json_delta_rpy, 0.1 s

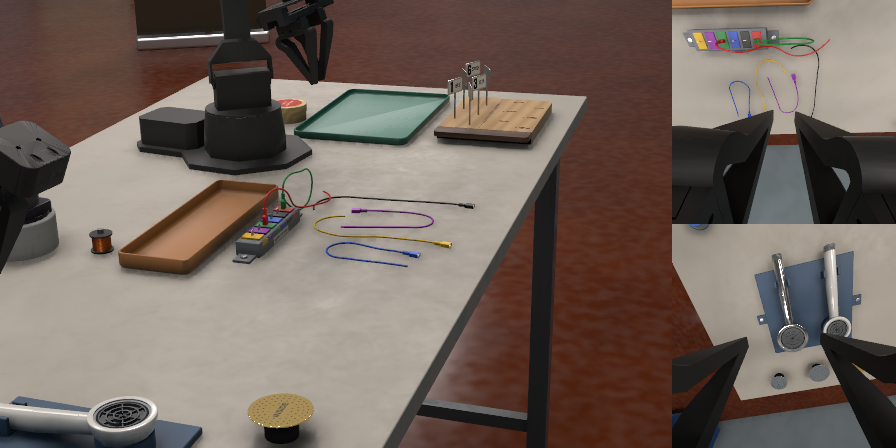R 395 -469 199, -2 1 -100, 1 100 1, 66. L 313 265 203, 28 4 -96, -6 100 2, 19. Camera 1020 -1024 542, -44 83 -35, 89 46 -3

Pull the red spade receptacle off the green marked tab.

{"left": {"position": {"x": -9.3, "y": -22.7, "z": -12.8}, "rotation": {"roll": 0.0, "pitch": -2.4, "yaw": 0.4}}}
